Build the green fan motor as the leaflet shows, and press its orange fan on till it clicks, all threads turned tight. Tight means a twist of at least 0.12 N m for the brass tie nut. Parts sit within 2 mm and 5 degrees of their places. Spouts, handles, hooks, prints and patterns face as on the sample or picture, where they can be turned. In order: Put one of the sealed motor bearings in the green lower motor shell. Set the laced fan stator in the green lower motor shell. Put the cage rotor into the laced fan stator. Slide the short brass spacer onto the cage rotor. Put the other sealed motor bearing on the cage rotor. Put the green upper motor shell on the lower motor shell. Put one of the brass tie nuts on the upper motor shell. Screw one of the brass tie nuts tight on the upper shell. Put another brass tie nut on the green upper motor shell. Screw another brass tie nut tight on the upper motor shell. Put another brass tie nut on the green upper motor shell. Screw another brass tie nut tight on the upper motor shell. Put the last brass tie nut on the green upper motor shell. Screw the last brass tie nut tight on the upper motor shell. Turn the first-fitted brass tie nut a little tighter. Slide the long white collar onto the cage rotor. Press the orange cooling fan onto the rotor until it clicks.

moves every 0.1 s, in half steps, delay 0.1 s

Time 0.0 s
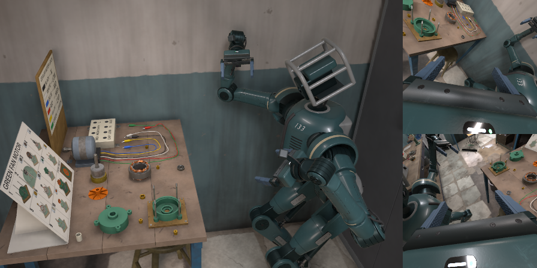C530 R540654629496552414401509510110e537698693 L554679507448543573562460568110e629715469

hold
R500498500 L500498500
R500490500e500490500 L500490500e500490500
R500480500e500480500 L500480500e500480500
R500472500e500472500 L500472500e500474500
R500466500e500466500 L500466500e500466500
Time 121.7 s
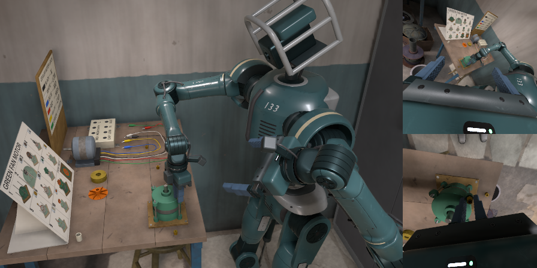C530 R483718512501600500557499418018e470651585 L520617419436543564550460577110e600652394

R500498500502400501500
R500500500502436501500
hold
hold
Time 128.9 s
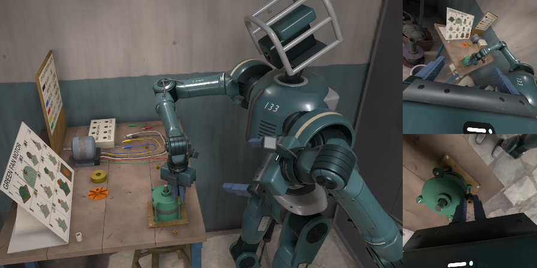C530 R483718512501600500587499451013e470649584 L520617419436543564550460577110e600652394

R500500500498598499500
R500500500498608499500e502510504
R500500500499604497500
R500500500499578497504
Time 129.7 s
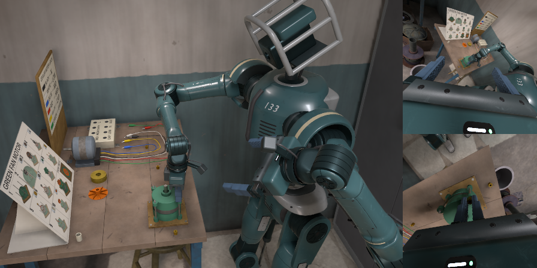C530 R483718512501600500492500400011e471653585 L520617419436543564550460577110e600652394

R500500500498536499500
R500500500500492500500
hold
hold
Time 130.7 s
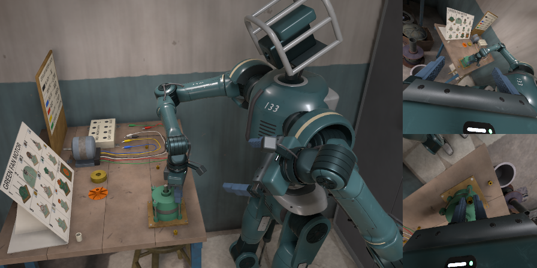C530 R483718512501600500485500401020e471653585 L520617419436543564550460577110e600652394

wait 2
R499476502
R497454508
R489452536
R478464564502500501514
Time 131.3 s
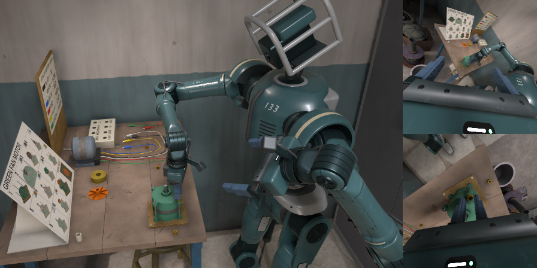C530 R482713513501600500485500401020e470651586 L520617419436543564550460577110e600652394

R472490582500498500500
R469514590
R470530592
R471534591502498501500
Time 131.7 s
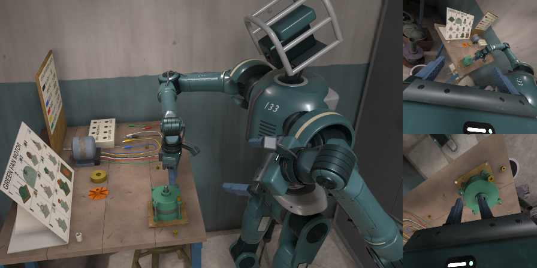C530 R477710530501600500486500401034e474648604 L520617419436543564550460577110e600652394

R471536591
R469538590
R469538590
R469538590500498500500
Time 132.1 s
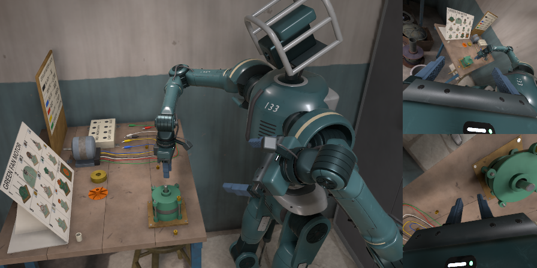C530 R471718550500600500487500401034e484648622 L520617419436543564550460577110e600652394

R471538591
R471536591
R470536588502498501500
R470534585
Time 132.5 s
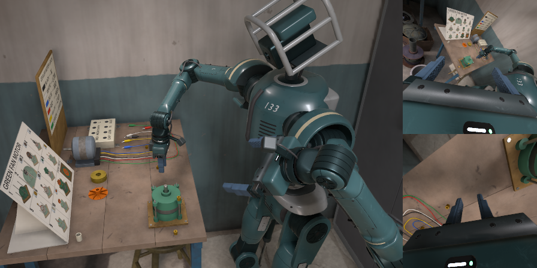C530 R464726570501600500488500401034e494647634 L520617419436543564550460577110e600652394

R473532576
R480526561
R486518545500498500500
R490512531
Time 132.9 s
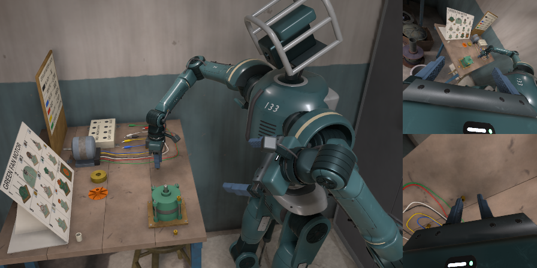C530 R459733587500600500489500401034e501646639 L520617419436543564550460577110e600652394

R495506516
hold
R500500500
hold
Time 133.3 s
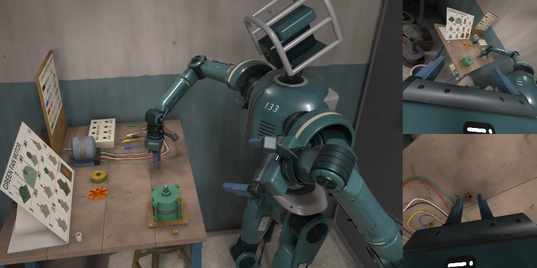C530 R457735591500600500490500401034e502646640 L520617419436543564550460577110e600652394

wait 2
R501510498501502498500e492498495
R501520498
R498522499498502499500
R500522500498502499487
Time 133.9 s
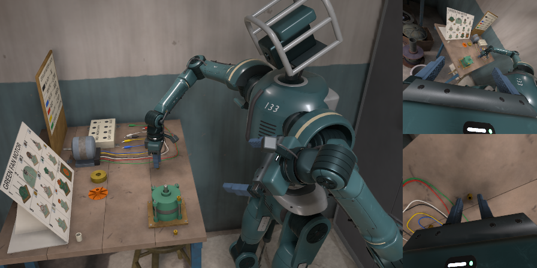C530 R457737591501600501489501401034e501646639 L520617419436543564550460577110e600652394

R500518500500502500500
R500512500
hold
R500502500
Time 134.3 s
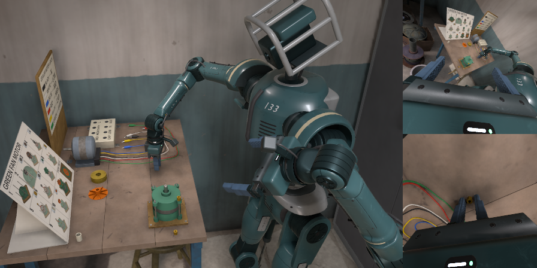C530 R457741591501600500487500401021e500647638 L520617419436543564550460577110e600652394

R500500500500500500479
hold
hold
hold
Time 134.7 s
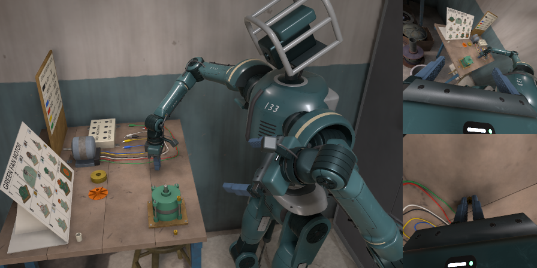C530 R458741591501600500487500401011e500647638 L520617419436543564550460577110e600652394

hold
hold
R500484496500498500500
R499468490500496500500
R500456474500488500500
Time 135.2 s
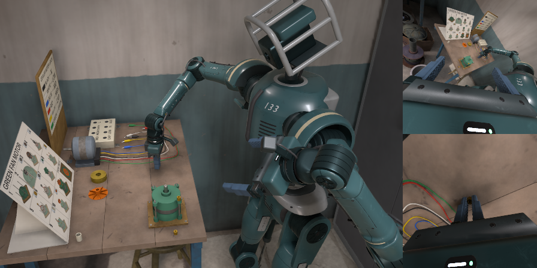C530 R457739590501600500489500401011e500647638 L519617419436543564550460577110e600652394

R502448456500478500500
R504444434500472500500
R504444419500468500500
R503446412500466500500
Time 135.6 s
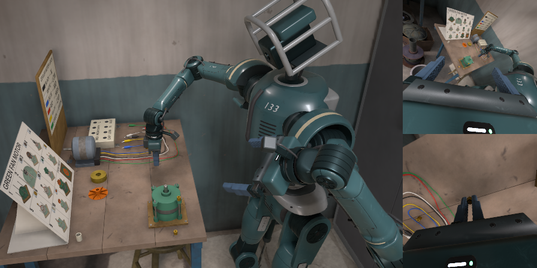C530 R458727578501600500506500400011e498645637 L520617419436543564550460577110e600652394

R505448411500466500500
R503450409500466500500e449490446
R504450408500466500500
R504452408500466500500
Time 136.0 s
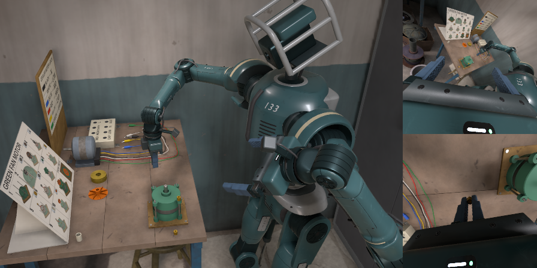C530 R458716559501600500532500405011e488645627 L520617419436543564550460577110e600652394

R504458408500466500500
R504470408500468500500
R505486411500470500500
R503510431500474500500
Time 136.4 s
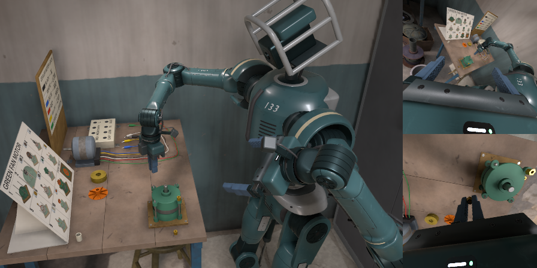C530 R459708538501600501555500416011e477643612 L520617419436543564550460577110e600652394

R502530456500480500500
R501534479497486501500
R500528493497490501500
R501516498
